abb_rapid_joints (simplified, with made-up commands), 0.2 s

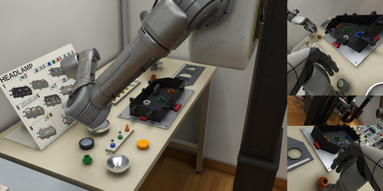R joints 27 65 -41 82 108 -83 -107, 482 -472 79, 0 1 -100, -44 90 1, 36, tips 14 25 134, 25 76 135, 6 77 136, -11 43 71. L joints 37 20 -51 91 68 -70 -46, 534 -32 63, 0 0 -100, 22 98 0, 45, tips 14 -20 134, 25 -81 135, 6 -81 135, -11 -43 71. Torso joints 891. Base. Camera -113 905 694, 38 -80 -47, -90 -43 -1
T_ROB_R: MoveAbsJ [27.1,65.3,-41.2,81.9,107.8,-83.4,-107.4], v10, fine, tool0;
T_ROB_R: g_MoveTo 35.7;
T_ROB_R: Set_thumb [14.3,24.6,134.3];
T_ROB_R: Set_index [25.3,76.3,135.3];
T_ROB_R: Set_middle [6.5,76.7,135.6];
T_ROB_R: Set_ring [-10.9,43.4,71.3];
T_ROB_L: MoveAbsJ [37.4,20.0,-51.3,91.3,67.6,-70.1,-46.2], v10, fine, tool0;
T_ROB_L: g_MoveTo 45.4;
T_ROB_L: Set_thumb [13.5,-19.8,133.8];
T_ROB_L: Set_index [25.1,-81.5,135.1];
T_ROB_L: Set_middle [6.4,-81.4,135.3];
T_ROB_L: Set_ring [-10.6,-43.4,71.0];
Set_torso [891.0];
Set_base [0.0,0.0,0.0];

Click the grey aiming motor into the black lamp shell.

T_ROB_R: g_MoveTo 35.9;
T_ROB_R: Set_thumb [13.9,24.9,134.5];
T_ROB_R: Set_index [25.7,76.7,135.3];
T_ROB_R: Set_middle [6.5,76.8,135.6];
T_ROB_R: Set_ring [-10.2,43.4,71.4];
T_ROB_L: MoveAbsJ [36.6,19.1,-52.0,88.4,67.3,-68.3,-48.7], v150, fine, tool0;
T_ROB_L: g_MoveTo 38.3;
T_ROB_L: Set_thumb [14.6,-24.8,133.8];
T_ROB_L: Set_index [25.1,-77.0,135.1];
T_ROB_L: Set_middle [6.4,-76.4,135.3];
T_ROB_L: Set_ring [-10.6,-42.7,71.6];
Set_base [0.1,0.1,0.0];
